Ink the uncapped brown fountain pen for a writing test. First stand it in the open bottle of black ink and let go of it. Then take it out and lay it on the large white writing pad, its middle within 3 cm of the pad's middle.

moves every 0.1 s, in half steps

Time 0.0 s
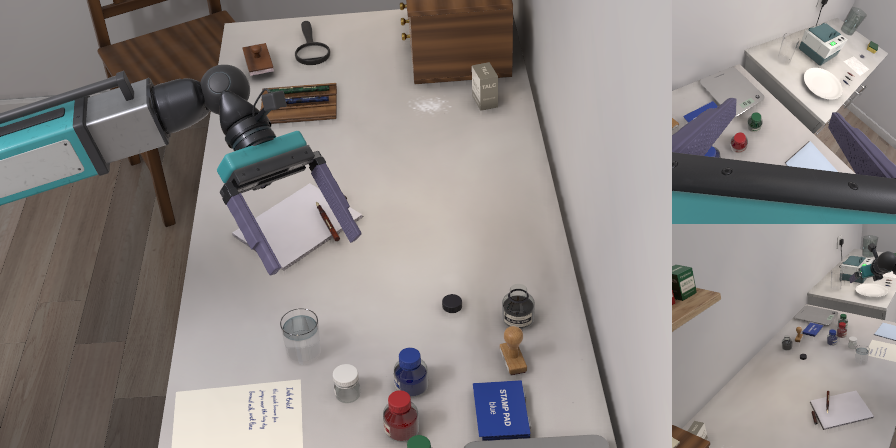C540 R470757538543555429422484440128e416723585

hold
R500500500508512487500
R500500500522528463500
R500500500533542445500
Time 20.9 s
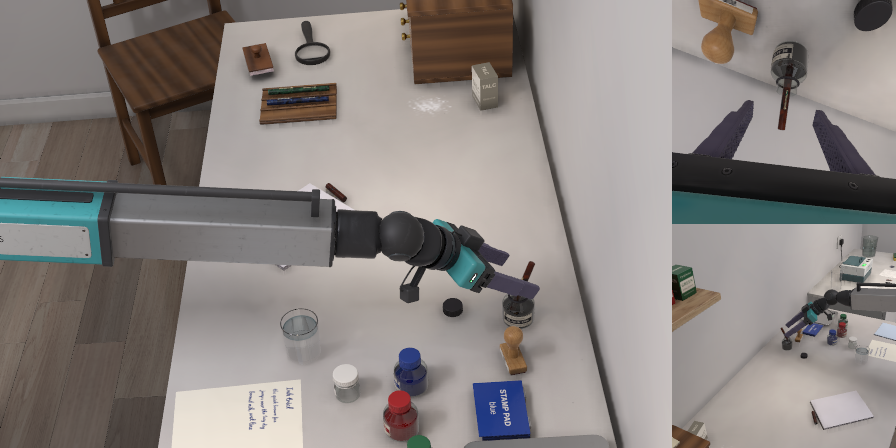C540 R547821590568566532458500591083e475772568

R483480490493500511500
R487484494497500508500
R494492497
R498496498498500502503
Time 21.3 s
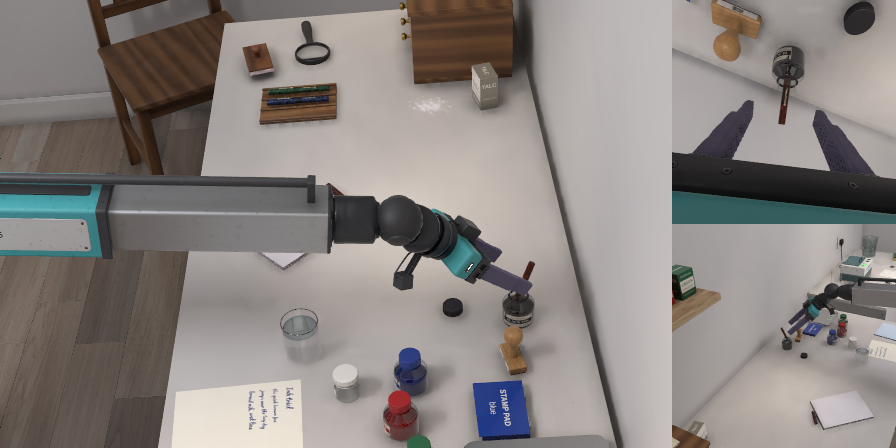C540 R544818588564571530458500591083e474766567

hold
hold
hold
hold
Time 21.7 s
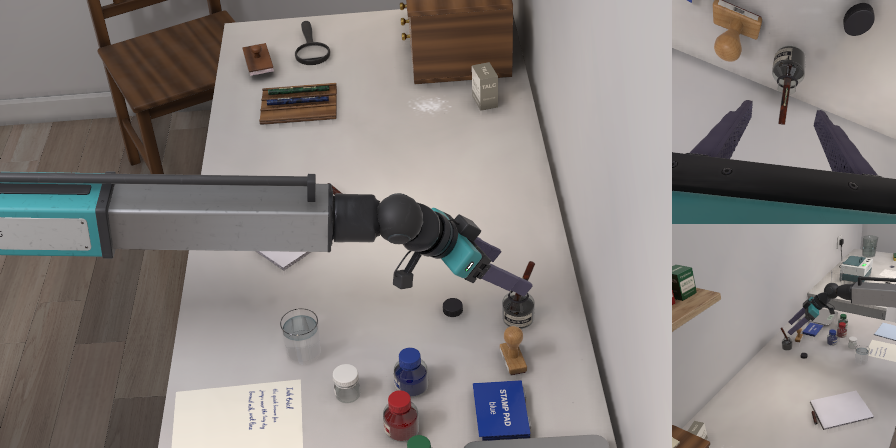C540 R544818588564571529458500591086e475765568

hold
hold
R509508505502500498481
R517518508502500498460
R524528513502500498460
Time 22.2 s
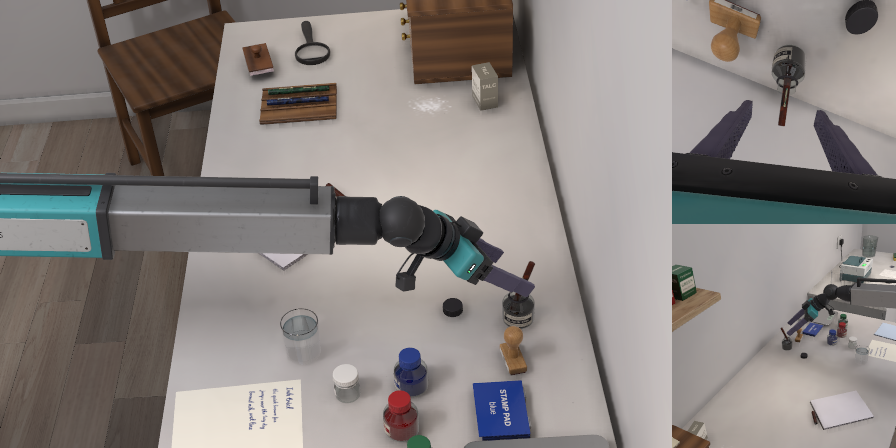C540 R546820589564570530458500591086e476767568

R526528513500500498460
R522524511
R515518506500500500460
R508508503502502500481
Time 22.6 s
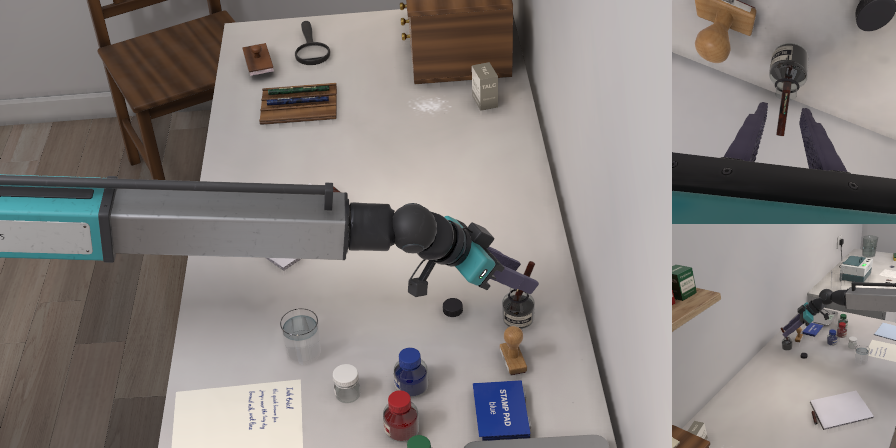C540 R550825591565570530458500591035e480772570

hold
R500498500500500500500
R500500498498500500472
hold
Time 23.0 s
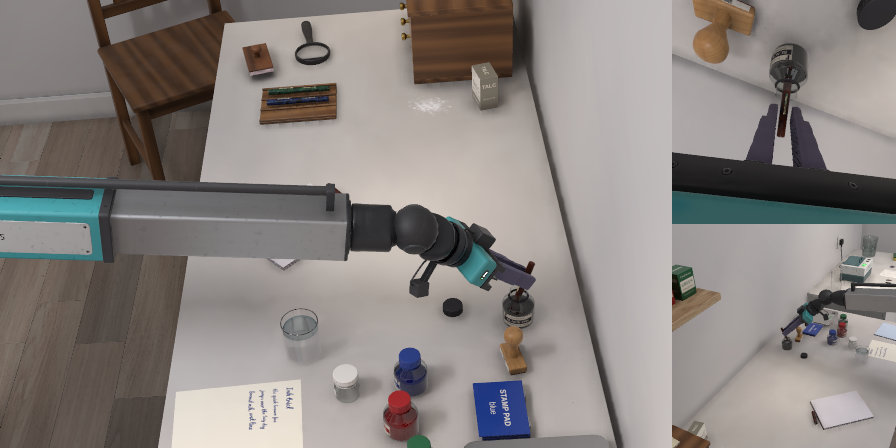C540 R551825591565570530458500591011e480773570

hold
hold
hold
hold
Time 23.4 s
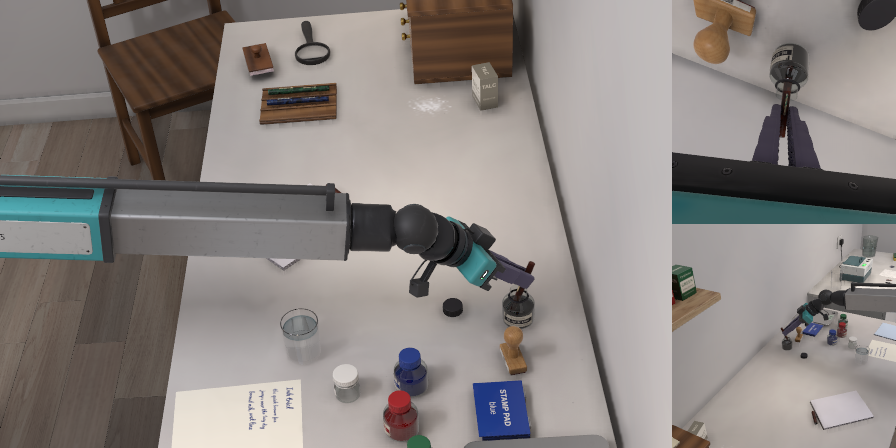C540 R551825591565570529459500591010e480773570

R506480503
R515458506
R522438511
R524428513
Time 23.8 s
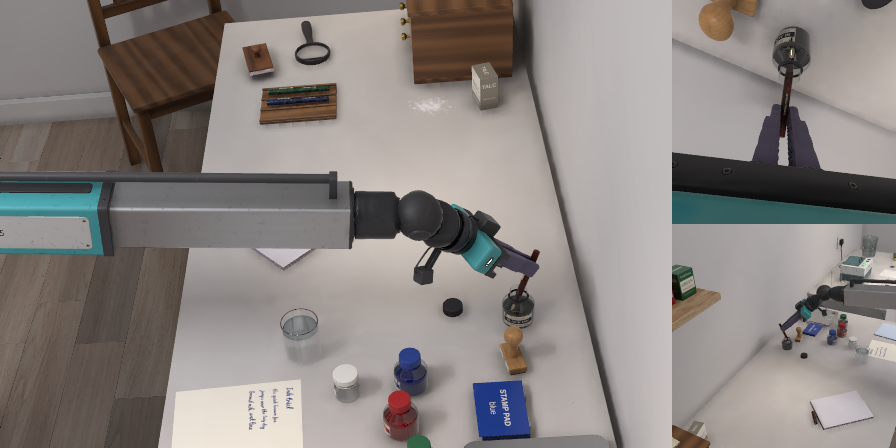C540 R553818592565570529459500591010e483766571

R526418515
R519420520502502500500
R491438537505510505500
R460460553507518511500
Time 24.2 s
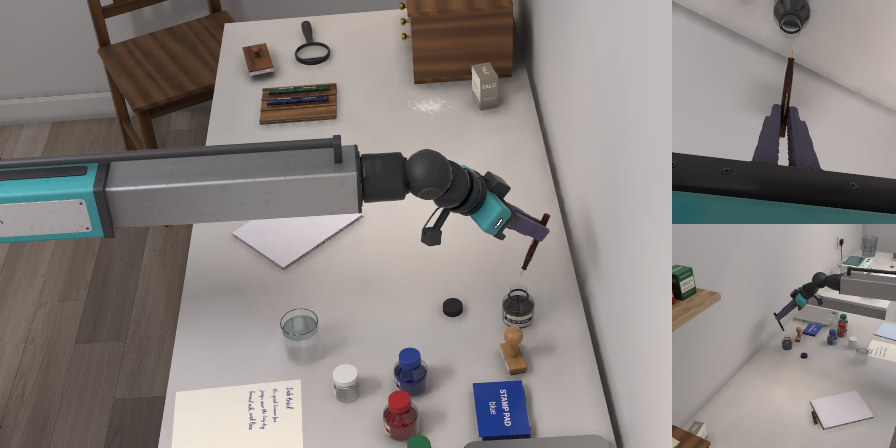C540 R556802597565571529461498592010e486752576

R448484551510526517500
R450500539513528521500
R455510528515530522500
R455512528515530522500
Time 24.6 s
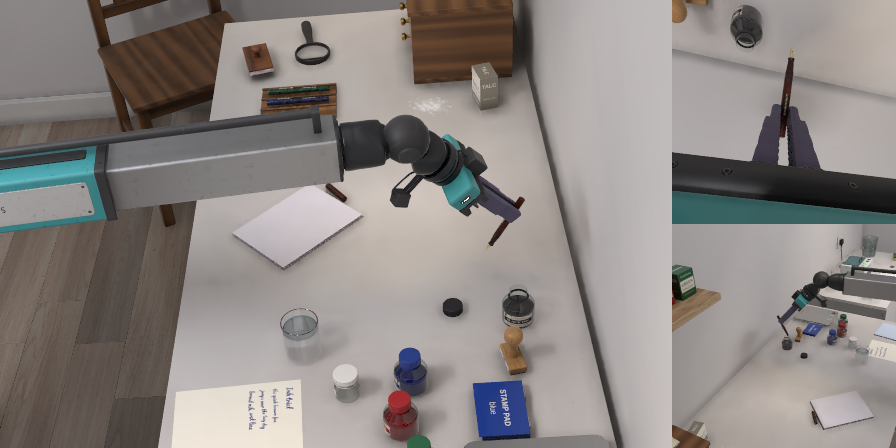C540 R546801606560577523481486597010e479747588

R453514526513530523500
R451514526513530521500
R451514526513532521500
R449514525513532523500
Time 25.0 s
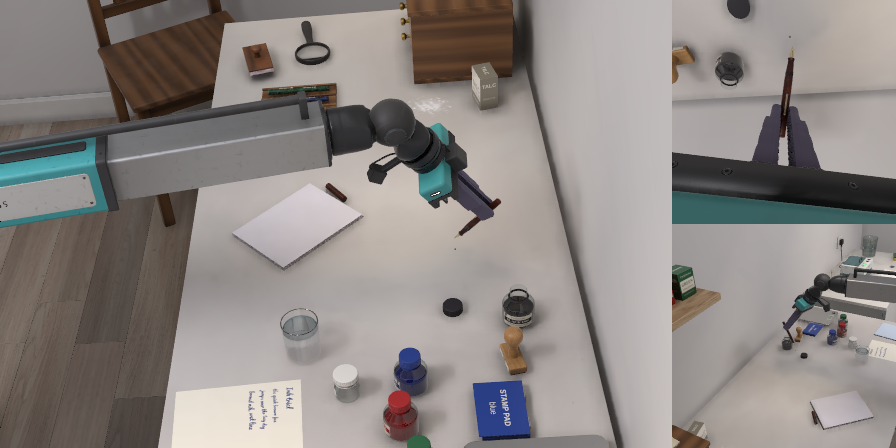C540 R536804612553583518506475597010e474745596

R447516525513530523500
R445518525513530523500
R443518525513530523500
R443516527513530523500
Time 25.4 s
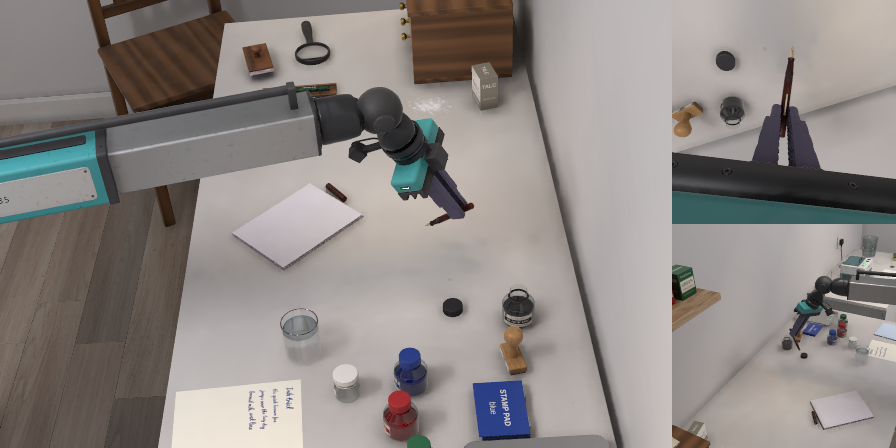C540 R524807617543589515532469590010e470745602

R441518528513532523500
R439518526513532523500
R435518526515530520500
R433518529515530520500
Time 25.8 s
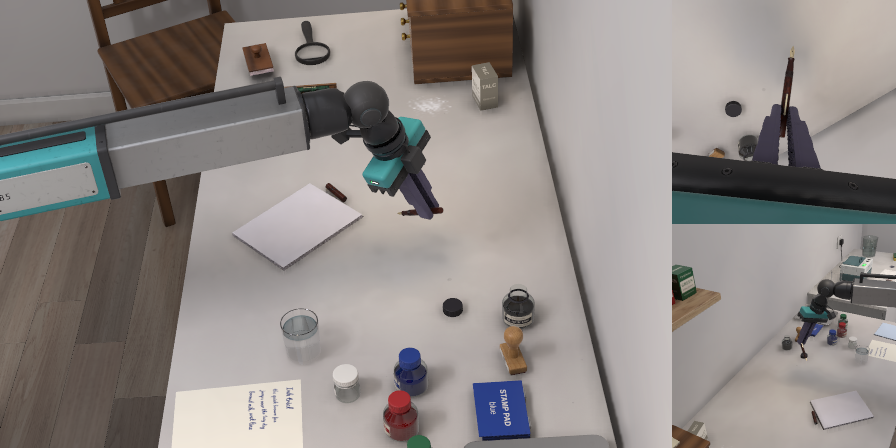C540 R511811623532593516556468576010e464746606

R431520531513530523500
R431520531513530523500
R429520531513530523500
R426518534513530523500
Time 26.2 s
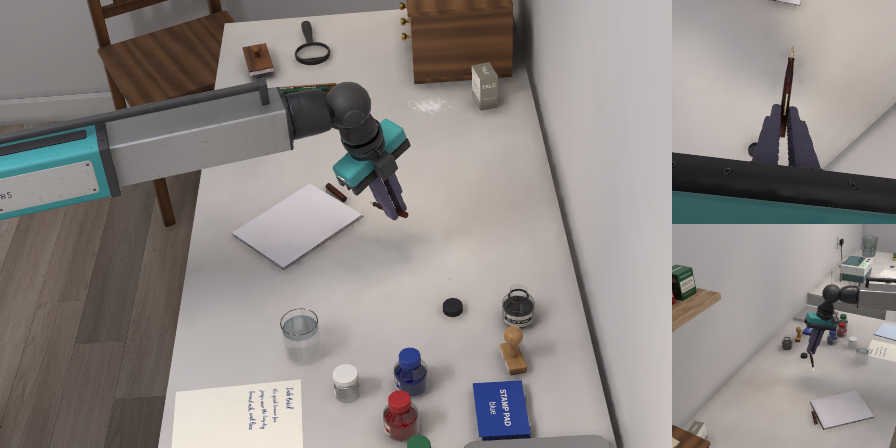C540 R497815629521596519576472558010e457748610

R426518536513530523500
R426518536515532522500
R424518536515532522500
R422518538513530521500
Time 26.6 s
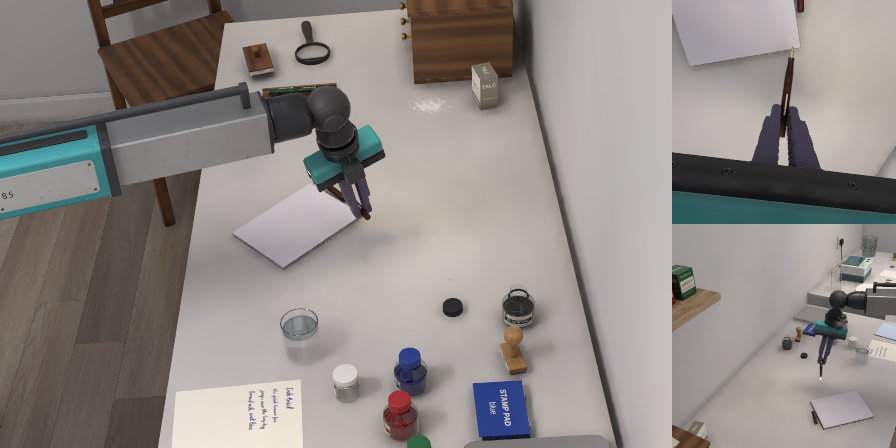C540 R481819637511596525591480536010e449751613

R420520540513530521500
R418524541513530523500
R417532545515530522500
R416540549513526521500
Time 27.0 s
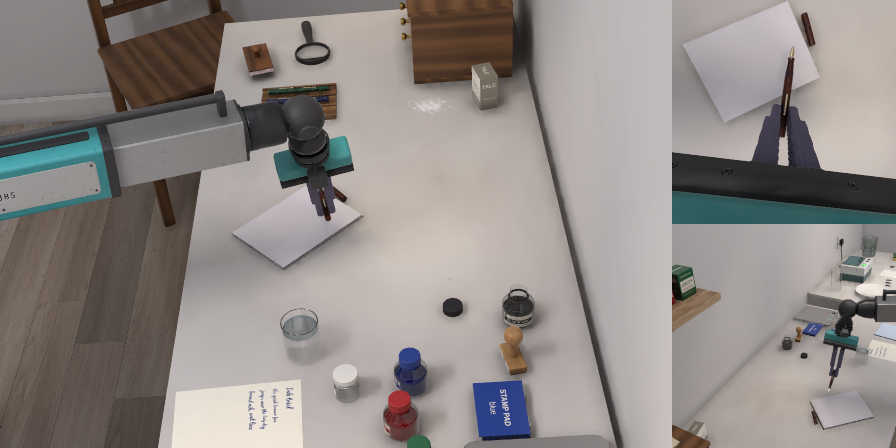C540 R464824646503595532599492514010e438756615

R427548546510520515500
R442550538505514509500
R461546527
R478534517502502502500
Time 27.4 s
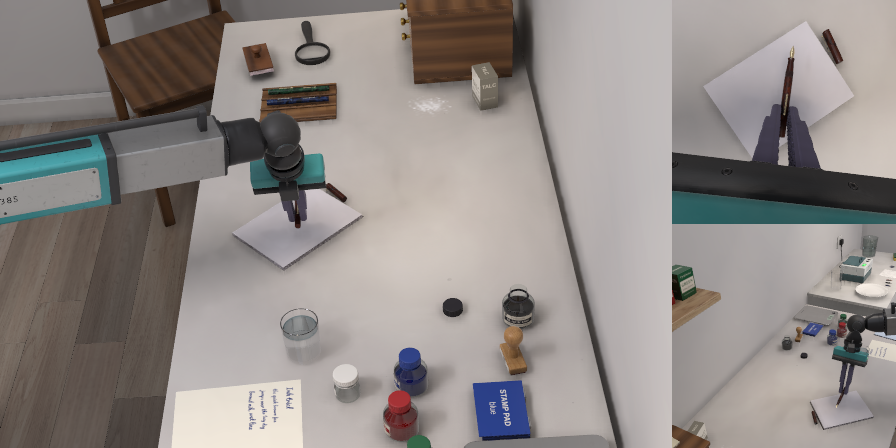C540 R451834654500593536600499503010e428766620

R491518507
hold
hold
R500510500
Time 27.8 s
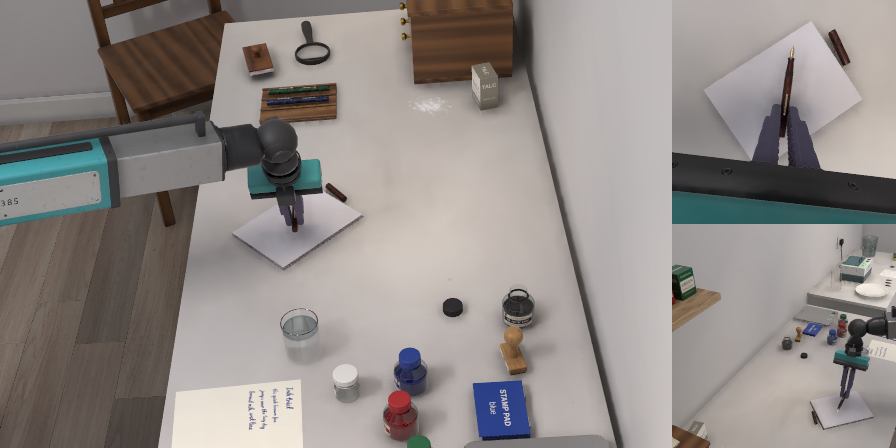C540 R450837655500593537600500502010e427768620

R500522500
R502528502
R502526502500500502500
R500520500
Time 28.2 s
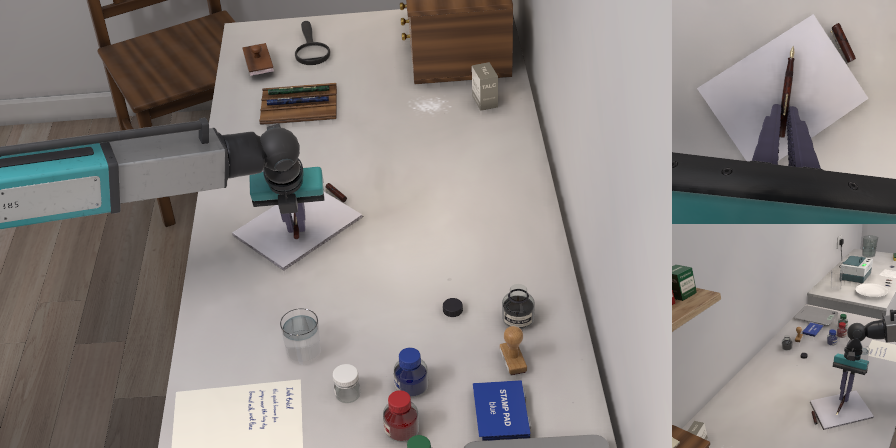C540 R450842655499593537600500502010e428772620

R500514498500500500525
R500508500
R500504500
hold
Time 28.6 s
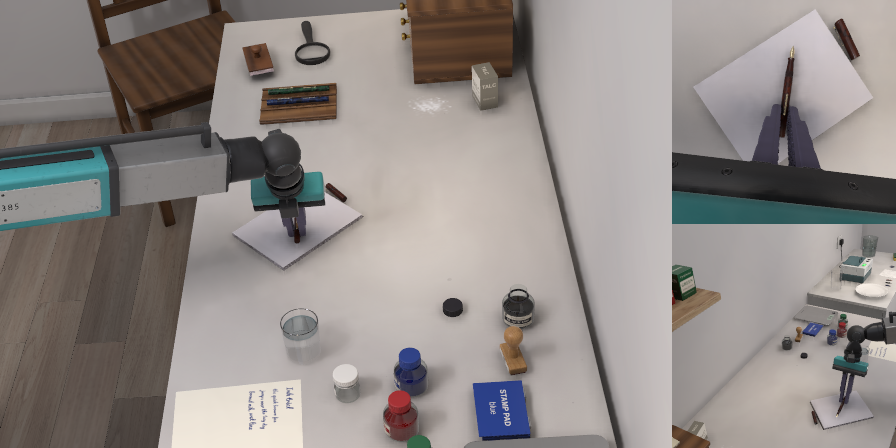C540 R450844655499593537600500502010e428774620

hold
hold
hold
hold
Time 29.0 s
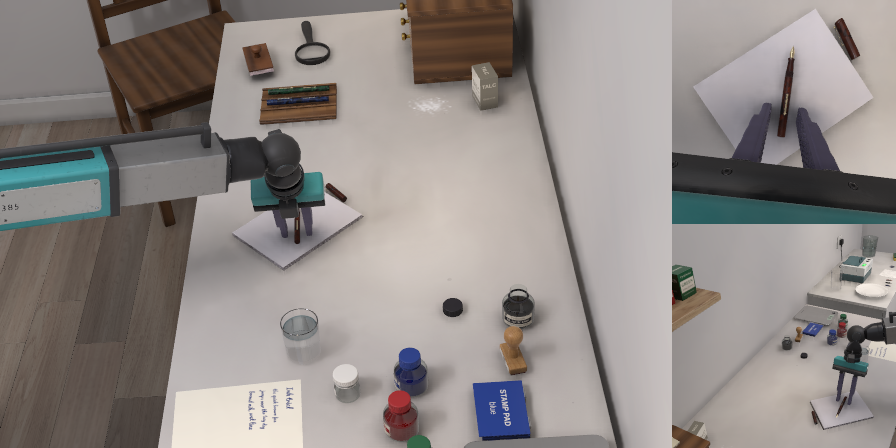C540 R450844655499593537600500502035e428774620

R499484496
R501466492500500500524
R500442486
R500426482500500500540
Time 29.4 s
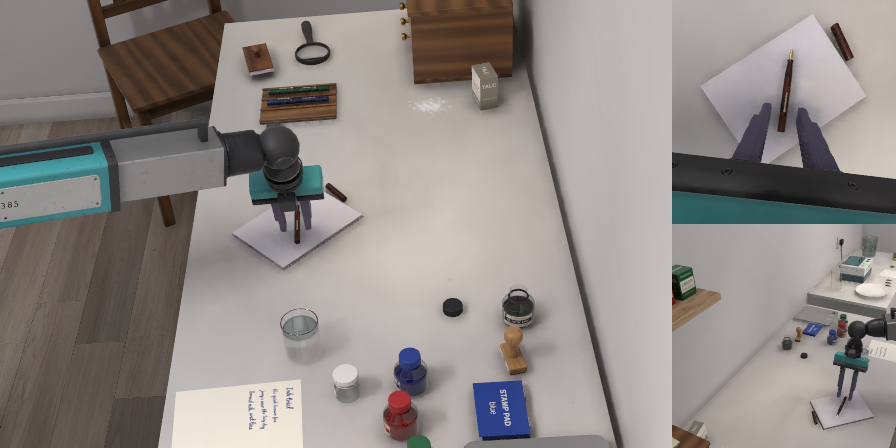C540 R450837654499593537600500502035e428768619

R499416480500500500540
R501414480500500500540
R502424482500500500540
R500438484500500502534
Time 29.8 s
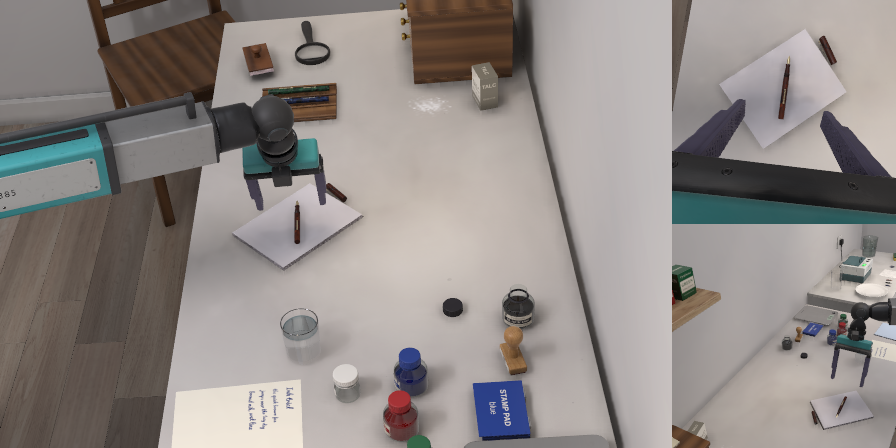C540 R450820649500593537600500502114e427754615

R500454488
R501468494
R500484498
hold
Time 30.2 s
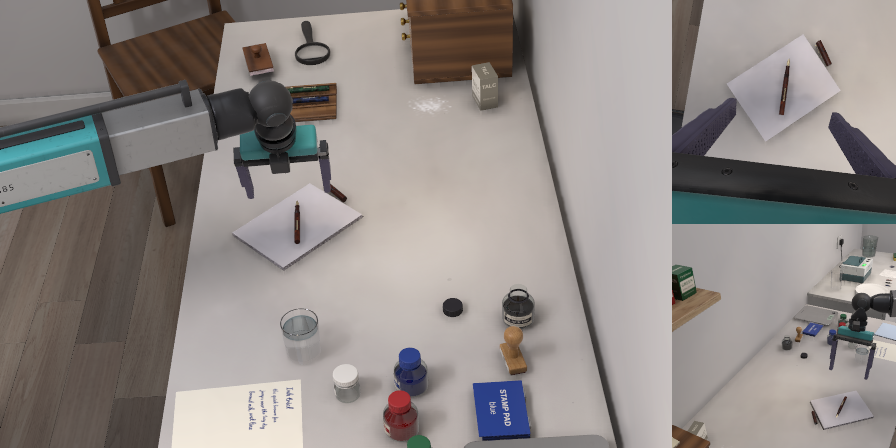C540 R450813648499593538600501502128e427748614

hold
hold
hold
hold
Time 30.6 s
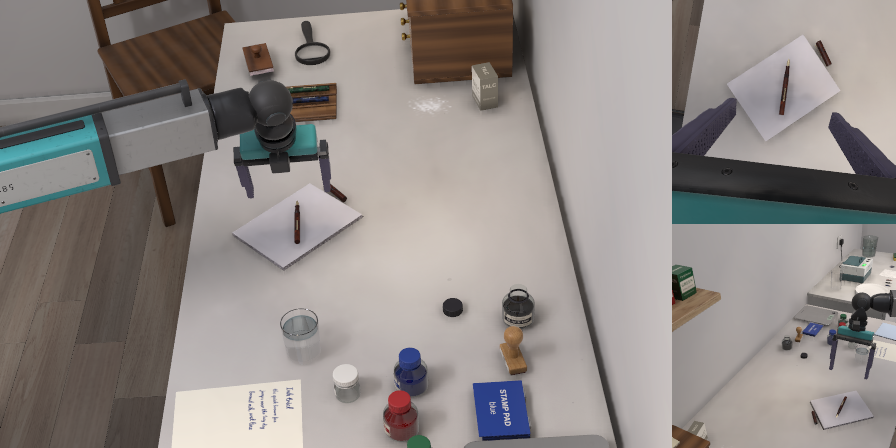C540 R450813648499593538600501502128e427748614

hold
hold
hold
hold
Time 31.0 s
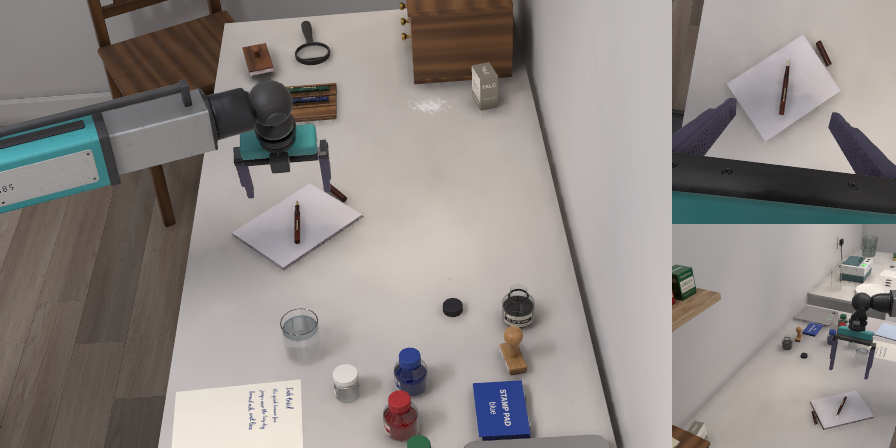C540 R450813648499593538600501502128e427748614

hold
hold
hold
hold
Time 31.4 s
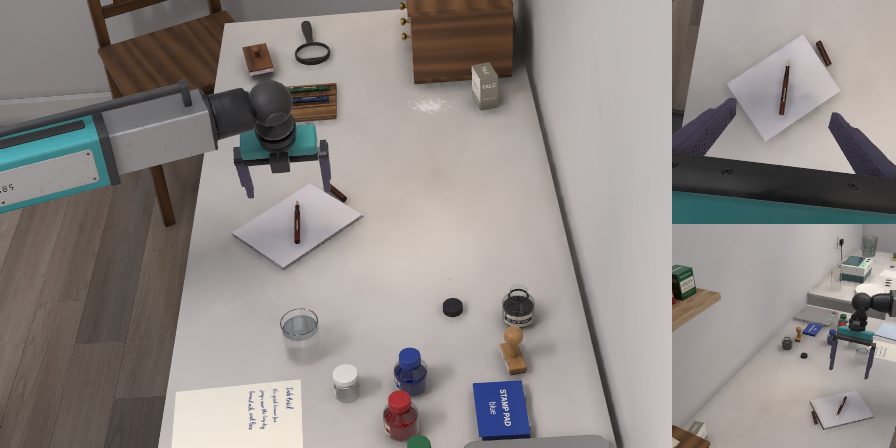C540 R450813648499593538600501502128e427748614

hold
hold
hold
hold
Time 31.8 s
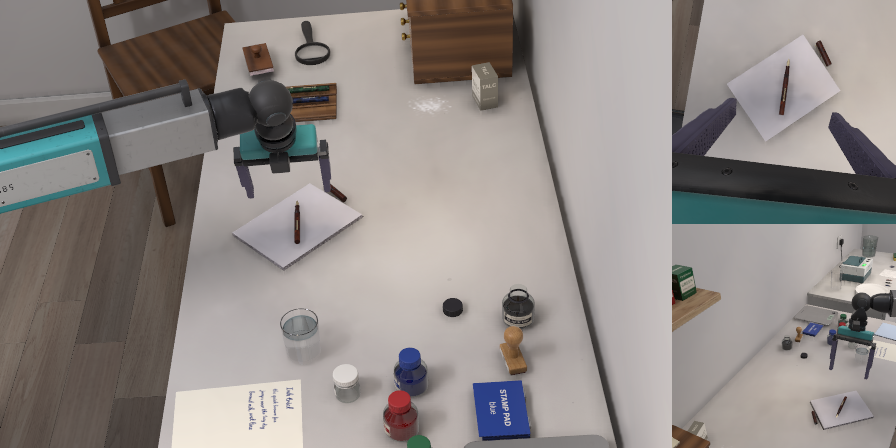C540 R450813648499593538600501502128e427748614

done
